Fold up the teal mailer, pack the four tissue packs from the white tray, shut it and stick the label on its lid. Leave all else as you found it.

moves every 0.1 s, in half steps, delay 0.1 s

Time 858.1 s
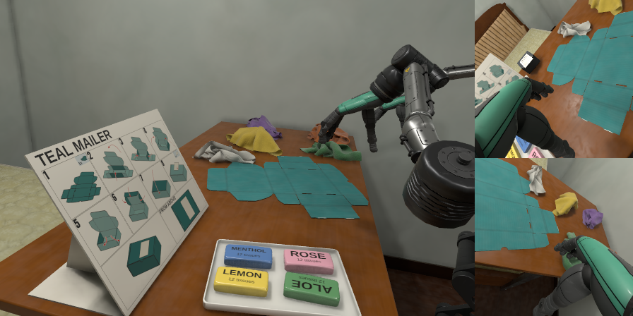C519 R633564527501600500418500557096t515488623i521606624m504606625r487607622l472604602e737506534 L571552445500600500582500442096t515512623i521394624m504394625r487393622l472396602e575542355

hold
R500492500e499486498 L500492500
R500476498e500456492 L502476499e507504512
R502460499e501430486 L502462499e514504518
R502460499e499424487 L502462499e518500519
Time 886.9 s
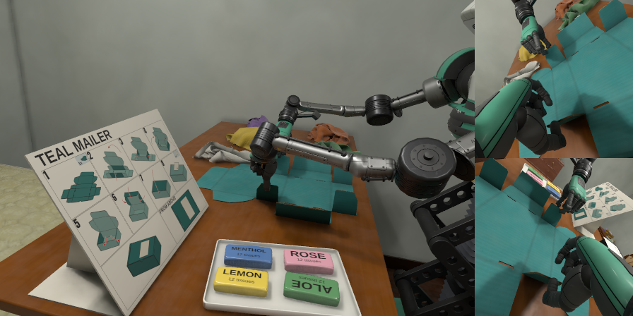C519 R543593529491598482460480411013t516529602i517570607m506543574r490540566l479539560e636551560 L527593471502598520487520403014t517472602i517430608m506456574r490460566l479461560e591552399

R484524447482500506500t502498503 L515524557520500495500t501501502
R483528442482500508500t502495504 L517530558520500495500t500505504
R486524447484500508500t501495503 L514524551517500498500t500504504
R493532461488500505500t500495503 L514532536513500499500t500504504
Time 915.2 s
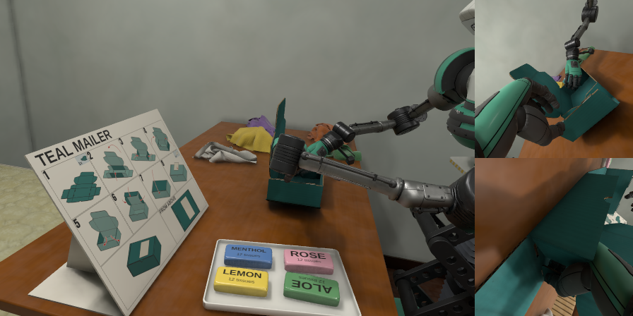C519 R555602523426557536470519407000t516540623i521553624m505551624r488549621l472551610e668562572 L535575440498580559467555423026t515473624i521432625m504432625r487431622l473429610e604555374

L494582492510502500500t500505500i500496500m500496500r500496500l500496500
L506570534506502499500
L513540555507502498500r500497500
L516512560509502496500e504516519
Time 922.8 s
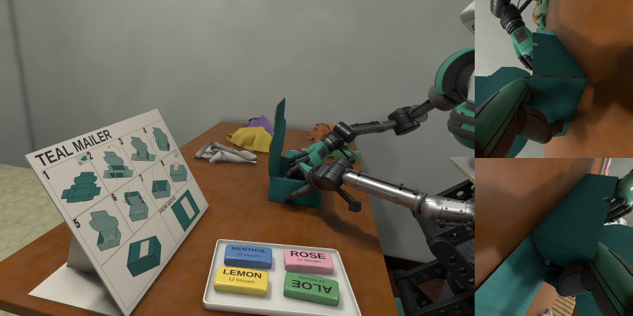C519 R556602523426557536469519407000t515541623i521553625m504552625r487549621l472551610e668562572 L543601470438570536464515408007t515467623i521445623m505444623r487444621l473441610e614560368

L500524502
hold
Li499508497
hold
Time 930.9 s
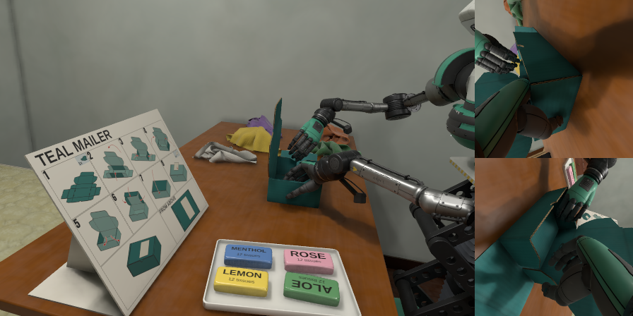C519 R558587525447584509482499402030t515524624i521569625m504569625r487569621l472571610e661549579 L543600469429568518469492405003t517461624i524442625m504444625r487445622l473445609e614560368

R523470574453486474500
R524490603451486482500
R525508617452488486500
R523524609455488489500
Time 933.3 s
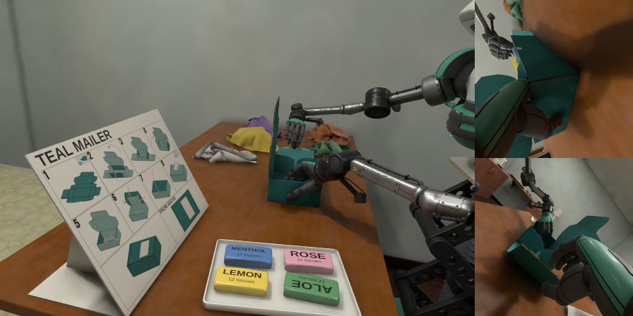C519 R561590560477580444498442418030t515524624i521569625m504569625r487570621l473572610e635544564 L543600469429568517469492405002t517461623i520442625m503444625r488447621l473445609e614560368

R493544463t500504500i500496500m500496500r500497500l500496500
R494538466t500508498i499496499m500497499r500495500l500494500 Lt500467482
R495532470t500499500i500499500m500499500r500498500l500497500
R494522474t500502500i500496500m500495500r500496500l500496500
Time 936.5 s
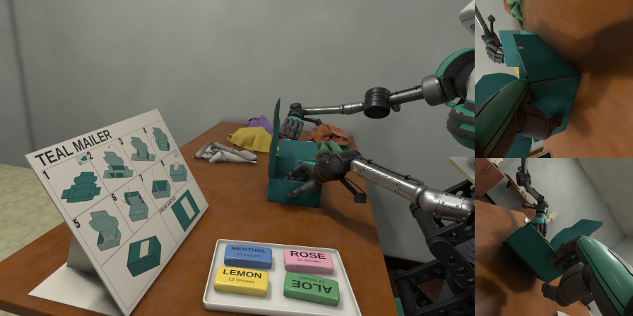C519 R557588556471576441500439421035t515522624i521572625m504572625r487573621l472575609e635546564 L543600469429568517469492405003t515461623i520442625m505444626r487446621l473445609e614560368

R488498439489498502500
R487488433487496503500
R487486433489498502500
R486484433i500501500e518522500
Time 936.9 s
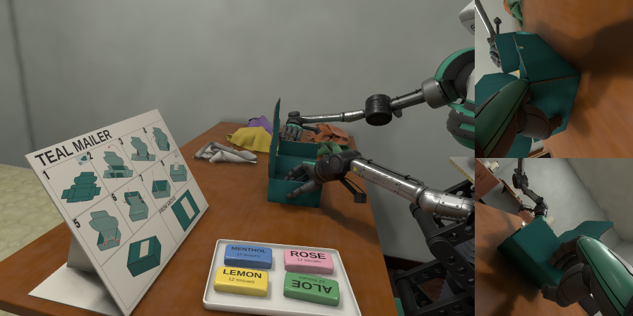C519 R555590543472571435502433426037t515521624i521572625m504573625r487573621l472576609e637552561 L543600469429568517469492405003t515461623i520442625m505444626r487446621l473445609e614560369

R488486437
R491490442 Lt497467483r501506497
R491496453i500502500
R493500463
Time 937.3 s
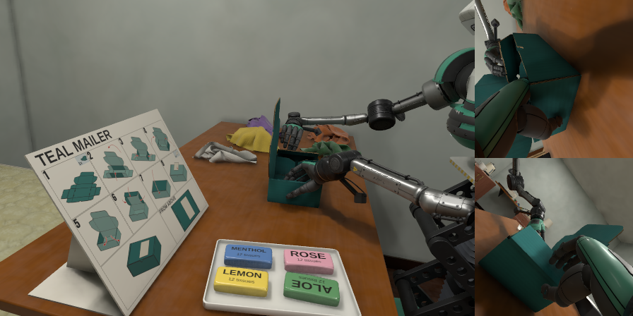C519 R553587530472570434502432427037t515521624i521572625m504573625r487573621l472576609e640556561 L543600469429568517469492405003t515461623i520442625m505444626r487446621l473445609e614560369

R495500478
R498500489
Ri500499501
Rt500503500i500499500r501495500l500495500
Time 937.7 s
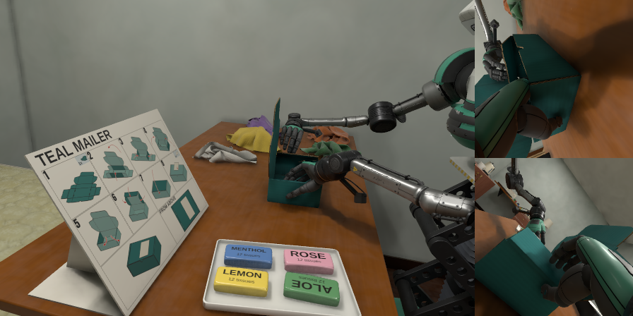C519 R552587525472569434502432427038t515520624i521574625m504573625r487573621l472576609e641557560 L543600469429568517469492405003t515461624i520443625m505444625r487446621l473445609e614560369

Rt501507500i500497500m500499500
R500502500502500500500t501507499i500497499
R501504494521506499500m500498500r500498500l500498500
R506508485542514496500t500504499l500498500
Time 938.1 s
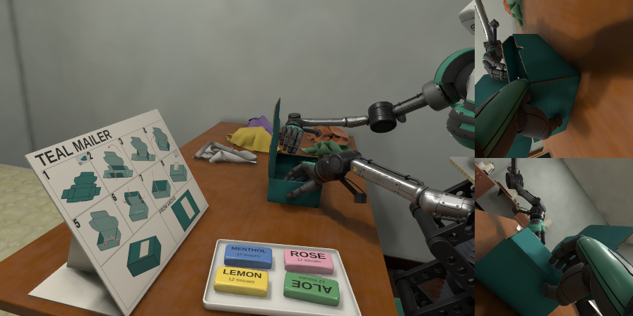C519 R552587525472570434502432427035t515523624i521573625m504572625r488569621l472571609e641557560 L543600469429568517469492405003t515461624i520443625m505444625r487446621l473445609e614560368

R509510480554516497500t500501500r499500500l500499500e548486549
R505514479555516501500t501498500i500501500m500502500r500504500l500504500e535476543
R500518482556516507500t501495501i500502501m500503501r500506500l500506500
R502522484555518511500
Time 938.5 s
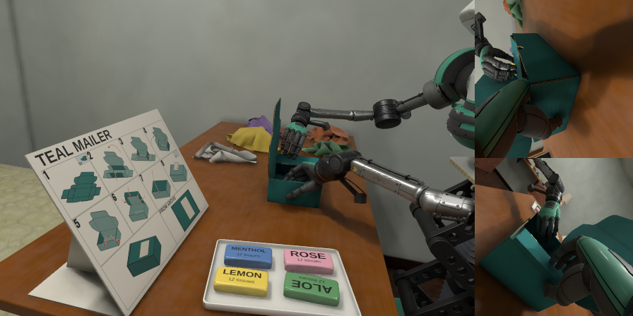C519 R553589523467588465493461408034t514523624i521572625m504571625r487569622l472571609e649555569 L543600469429568517469492405003t515462624i520443625m505444625r487446621l473445609e614560368

R501524488552520515500m500501500
R502524492547520518500t500501500m500499500r500498500l500498500
R503522497538516520500t500508499i500496499m500497499r500494500l500494500
R504516501528512521500t501510498i500495499
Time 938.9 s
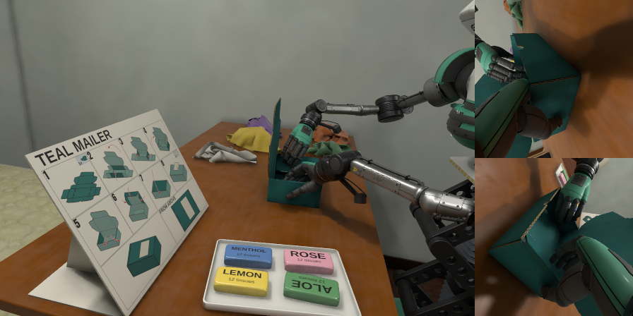C519 R553594521456590504482496402040t515519625i521574626m504573625r488573622l472575609e652551573 L543600469429568517469492405003t515462624i520443625m505444625r487446621l473445609e614560368

R503512505515506522500
R504512507505500524500t502507499i500496500m500499500
R504510509499496522500t501507499i500496499r500499500
R503510511494492517500t501507499i500495499m500498500l500499500
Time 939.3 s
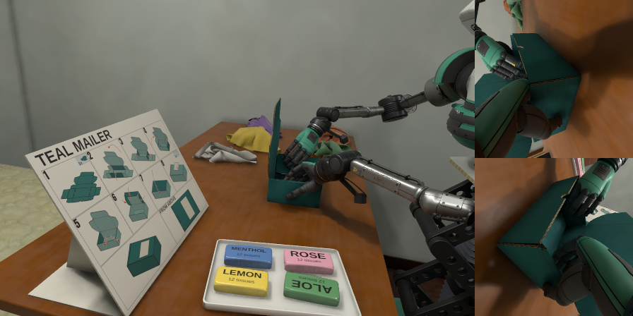C519 R553597522443580518477505403031t515525623i521571625m504570625r488568621l472570609e658551576 L543600469429568517469492405003t515462624i520443625m505444625r487446621l473445609e614560368

R501510513488484516500t501507499i500494499m500497500r500498500l500498500
R500514516482480516500t501507499i500493499m500497499
R500518516480480516500t501507499i500491499m500497500r500498500l500498500
R499522514482482516500t501507498i500490498m500497499r500498500l500498500
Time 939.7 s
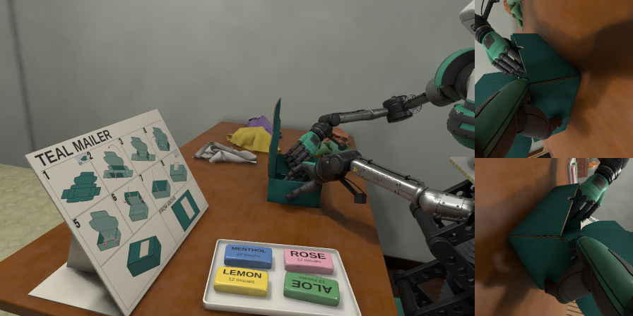C519 R554598523432573505487494401023t515531623i521570625m504568625r488566621l472568609e663552577 L543600469429568517469492405003t515462624i520443625m505444625r487446621l473445609e614560368

R499524506489488510500t501507498i500487497m501496499r500498500l500498500
R500524502495494503500t501508498i500487497m501495499r500498500l500498500
R500526502500498500500t501510497
R500528502t502514496i500491498r500499500
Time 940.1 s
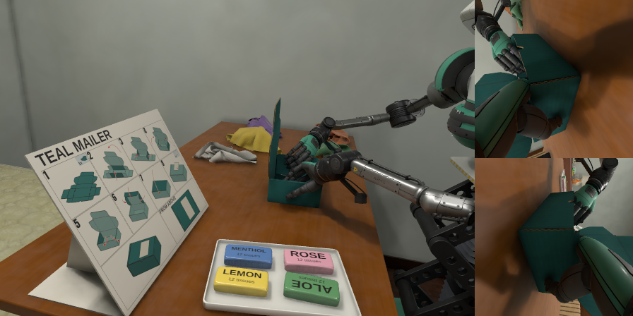C519 R553600524427568492496484401018t515533623i521567625m504564624r488564621l473566609e665556575 L544600469429568517469492405003t515461624i520443625m505444626r487446621l473445609e614560369

Rt502515495i500491498m500497499r500499500l500499500
Rt503516495i500491498r500499500l500498500
hold
Rt503517494i500489497m500496499 Lm500511494r501505498
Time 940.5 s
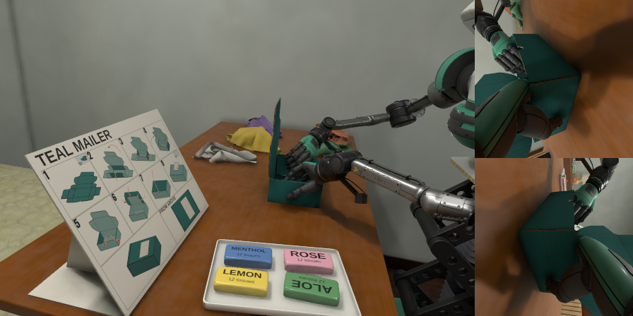C519 R553600524428569493495484401016t514534622i521566625m504563624r488562621l473564609e665556575 L544600469429568517469492405003t515461624i520443625m505444626r487446621l473445609e614560369

Rt504518494
Rt504519493i500489497
Rt504520493i500489497
Rt504518494
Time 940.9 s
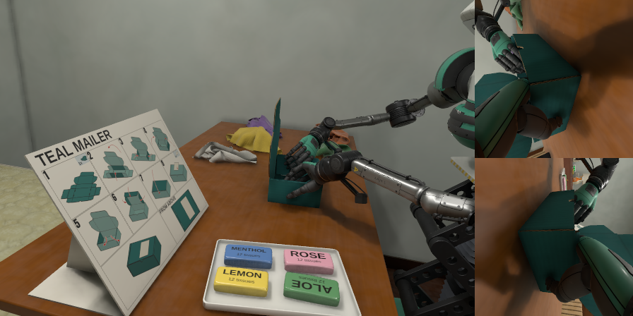C519 R553600524428569493494484401014t514535622i521565625m504563624r488562621l473563609e665556576 L544600469429568517469492405003t515461624i520443625m505444625r487446621l473445609e614560369

Rt504517494i499490497
R498526500t504520493i499489497
Rt505524490i499487496m500495498
Rt505525489i500486495
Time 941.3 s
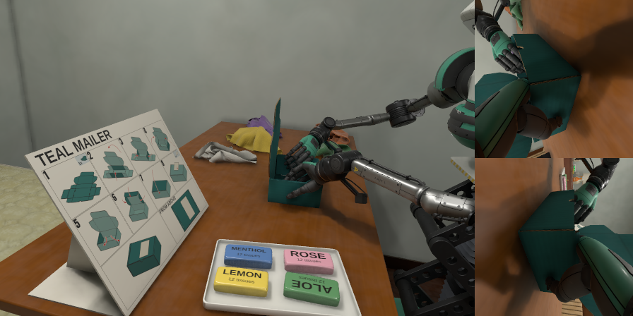C519 R554600524428569494494484401014t513535622i520564625m504563624r488562621l473563609e665556576 L544600469429568517469492405003t515461624i520443625m505444625r487446621l473445609e614560369

Rt505526489i500486495m500494498
R499526498t505526488i500485495
Rt505527488
hold
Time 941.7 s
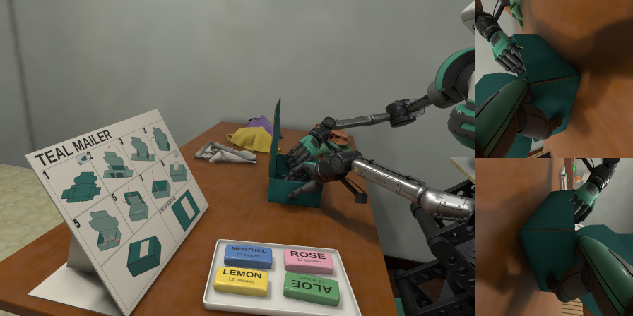C519 R554600524428569494494485401012t513535622i521563624m504562624r488562621l473563609e665556576 L544600469429568517469492405003t515461624i520443625m505444625r487446621l473445609e614560369

hold
Rt505524490i499488496m500496498
R497526495t505520492i500490497m500497499
Rt503514495i500493498m500498499
R497528495t501505499i500498500m500499500
Rt500501500i500501500m500501500
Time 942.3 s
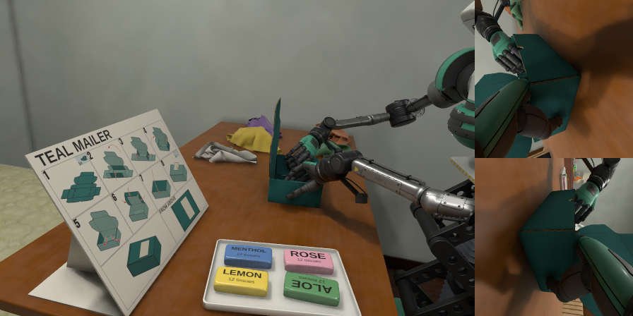C519 R554600524428569494494485401012t513535622i521563624m504561624r488562621l473563609e665556576 L544600469429568517469492405003t515461624i520443625m505444625r487446621l473445609e614560369

Rt500501500i500500499m500501500
Ri500499500
Ri500499500m500499500
Rt503501501i500502501m500502501r500499500
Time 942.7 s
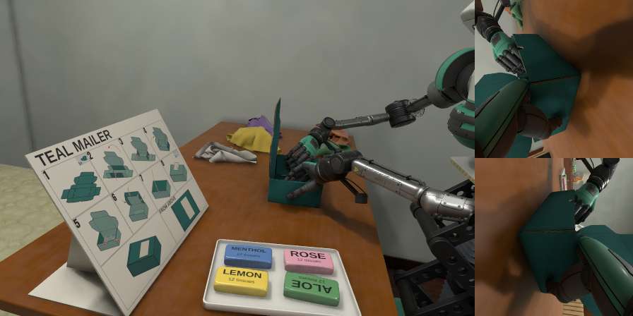C519 R553600523429570493494484401017t512531623i521564624m504562624r488562621l473563609e664556575 L544600469429568517469492405003t515461624i520443625m505444625r487446621l473445609e614560369

Rt504508499i500499500m500500501
Rt504519494i500493498m500497499
Rt505531487i500485495m501493497
R499526498t506533485i499485495m501493497
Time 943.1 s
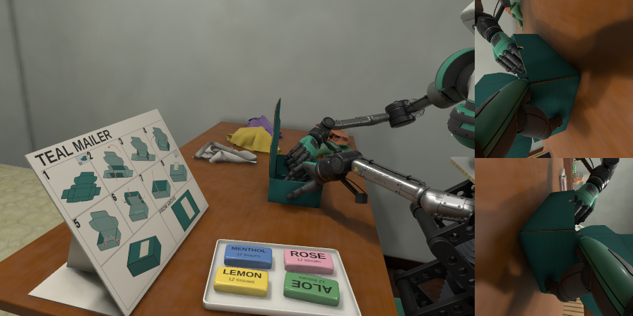C519 R553600524429570493494484401017t513532624i521564625m504562625r488561621l473563609e664556575 L544600469429568517469492405003t515461624i520443625m505444625r487446621l473445609e614560369

Rt506534485i499486495m500493498r500498500l500498500
hold
R499526496m500495498
hold
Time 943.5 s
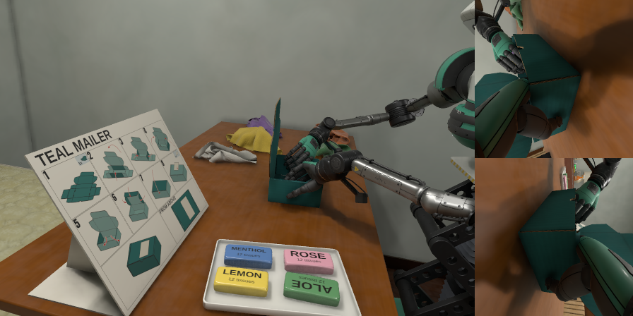C519 R553601524429570495493485401009t513534623i520558623m504558623r488560621l473562609e664556575 L544600469429568517469492405003t515461624i520443625m505444625r487446621l473445609e614560369

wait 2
Rt504525490i500492497m500497499
Rt501509497i500497499m500499499
Rt500499500i500501500m500501500
R497528495t500499500i500501500m500501500r500502500l500502500
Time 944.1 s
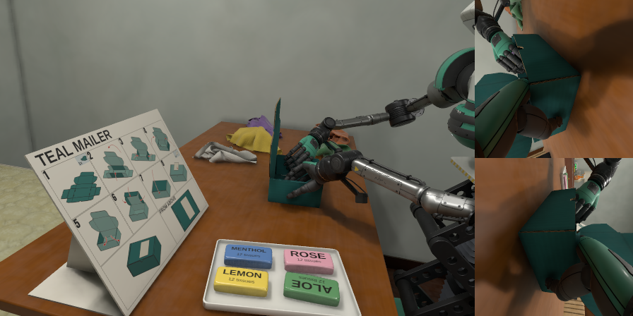C519 R553601524429570495493485401010t513533624i521559624m504558624r488559621l473561609e664555576 L544600469429568517470492405003t515461624i520443625m505444625r487446621l473445609e614560369

R497528495t501500500i500502500m500502500r500503500l500503500
hold
hold
Rt501503499
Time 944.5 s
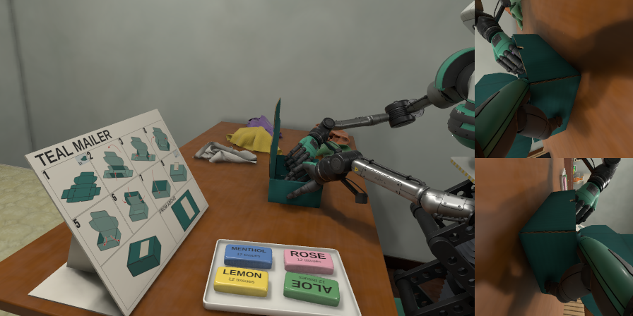C519 R553601523429570493494484401017t512529624i521561624m504560623r488562621l473564609e664556575 L544600469429568517469492405003t515461624i520443625m505444625r487446621l473445609e614560368

Rt501504499
hold
Rt502505499
Rt502506498
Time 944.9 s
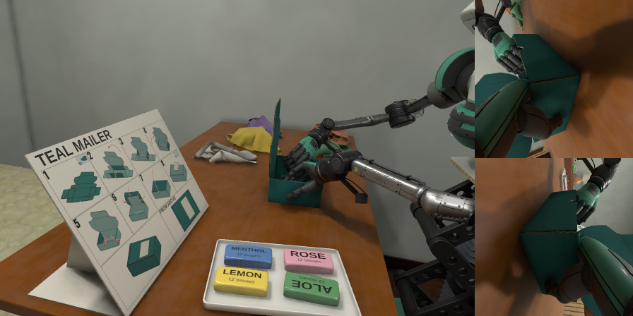C519 R553601523429570493494484401018t512528624i521562624m504560623r488562621l473564609e664556575 L544600469429568517469492405003t515461624i520443625m505444625r487446621l473445609e614560368

hold
Rt502507498i499499499
Rt503505500i500503501m500503502r500498500l500497500
Rt503508499i500501501m500502501
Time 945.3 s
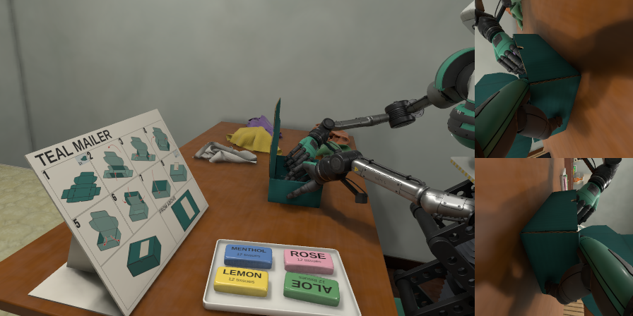C519 R553601523429570493494484401018t512528623i521562624m504560623r488562621l473564609e664556575 L544600469429568517469492405003t515461624i520443625m505444625r487446621l473445609e614560368

Rt504513497i500497500m500499500
hold
Rt503511498i500498500m500499500
Rt503508499
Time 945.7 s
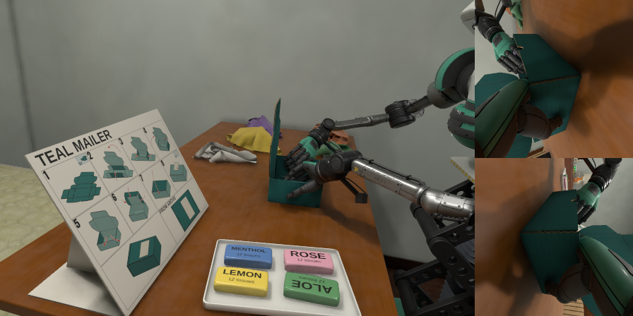C519 R553601523428570494494485401017t513529624i520562624m504561624r488560621l473561609e664556575 L544600469429568517469492405003t515461624i520443625m505444625r487446621l473445609e614560369

R500520498t503505499i501502500m500502500
R500512500t503504499m500502500
R501504504t503507499i500501500
R501498504t504518494i499493498m500497499 Lt499467482
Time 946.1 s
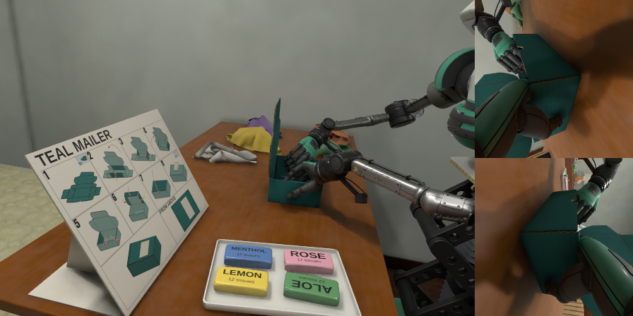C519 R553601523428570494494485401020t513529624i521564625m504562624r488560621l473561609e664556575 L544600469429568517469492405003t515461624i520443625m505444625r487446621l473445609e614560369

R501496502t504531488i499485495m500493498
Rt505536483i499482493m500491497
Rt503533484
Rt503534484i500486495m501493498r500497500l500498500
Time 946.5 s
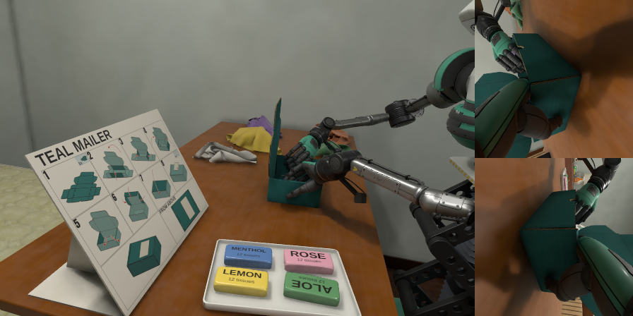C519 R553600524428569494494485401007t515535623i520557623m504557623r488560621l473561609e665556576 L543600469429568517469492405003t515461624i520443625m505444625r487446621l473445609e614560368

Rt503534483l500497500
Rt503534483m500494498r500496500l500497500
Rt503534483
Lt498474488i500514494m500508496r501504498
R501508494r500495498l500498500 Lt499491497i501505499m500503499r500501499
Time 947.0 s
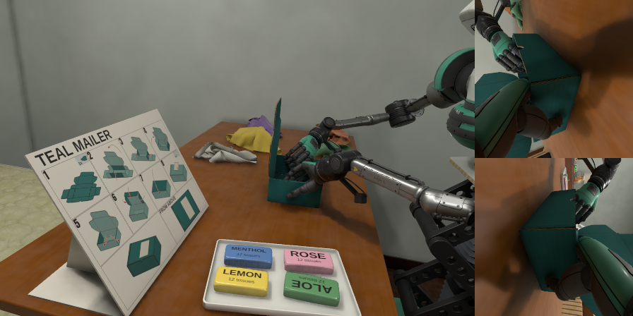C519 R553600524428569494494485401005t515536623i521555623m504555623r488557622l473559609e665556576 L543600469429568517469492405003t515461624i520443625m505444625r487446621l473445609e614560368

R501514494 Lt500501500i500499500m500499500r500499500l500499500
R501520494e499510494 Lt500501500i500499500m500499500r500499500l500498500
R501522494t501527489i499492497m501496498r501497499 Lt499501500i499498500m500498500r500498500l500497500
R501524496t500510497i500497499m500498499r500499500l500499500 Lt499501500i500498500m500498500r500497500l500497500
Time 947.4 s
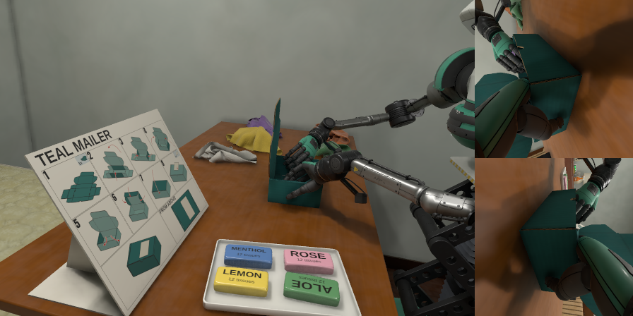C519 R553601524428569494494485401004t515536623i521554623m504555623r487556621l472558610e665556575 L544600469429568517469492405007t516464624i520441625m505443626r487445621l473444609e614560368

Rt501499500i500501500m500501500r500501500l500501500 Lt499506500i500494500m500494500r500493500l500493500
R501522496t501499500r500501500l500502500 Lt499508500i501494500m500494500r500491500l500493500
Rt501499500i500502500m500502500r500502500 Lt499506500i501496500l500492500
Lt500502500i501500500
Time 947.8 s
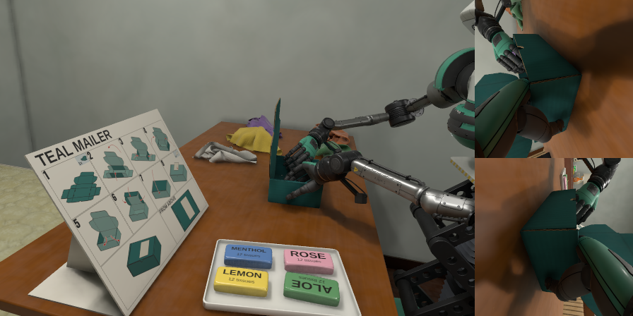C519 R553601524428570493494484401008t514533624i521556623m504556623r487557622l472559610e664556575 L544600469429568518469492405017t515469624i520436625m505437625r487438621l473438609e614560368

Rt501499499i500503500m500504500r500504500l500503500
R501522496t501499499i500501500m500503500r500503500
Rt501498499i500501500m500503500r500503500l500503500 Lm499500500
R501524496t501496500i500504501m500504501r500506500l500506500
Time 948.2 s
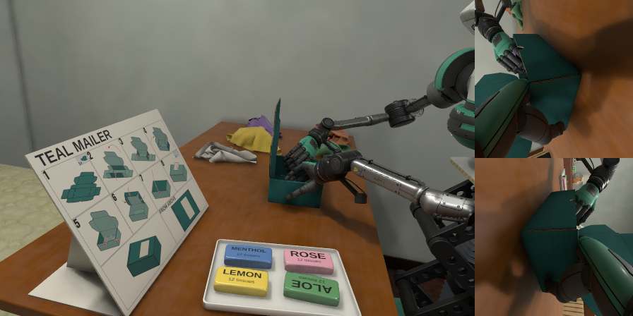C519 R553601523429570492495484401013t514531623i521558623m504560623r487560622l472562610e664556575 L544600469429568518469492405020t515471624i521436625m505436626r487435621l473433609e614560368

R501524496t501497501i500505502m500504502
R501524496i500506502m500504502
Rt500500501
hold
